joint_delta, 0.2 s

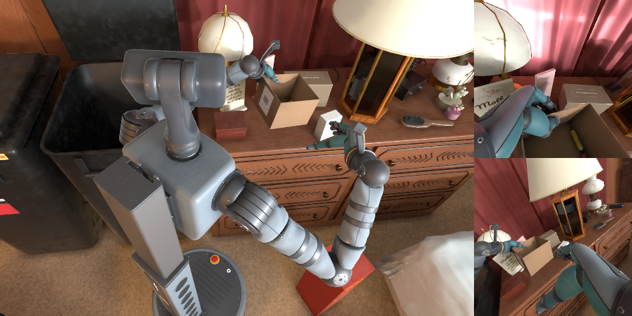R joints 17 50 25 126 -89 83 -122, 394 -195 1094, 8 85 -53, 100 -9 1, 96, tips 15 -12 123, 21 106 124, 4 106 125, -13 107 122, -28 104 102. L joints 63 21 -42 87 20 -88 106, 636 109 1008, 50 -46 -73, -59 -80 10, 0, tips 15 -38 123, 21 -50 124, 5 -50 124, -12 -51 120, -27 -49 109. Torso joints 690. Camera -220 -349 1696, 51 37 -77, 62 -79 3

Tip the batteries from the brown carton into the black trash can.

R500500500501500500500500 L513529509541536437462500t506464480i499520489m500510495r500501500l500500499
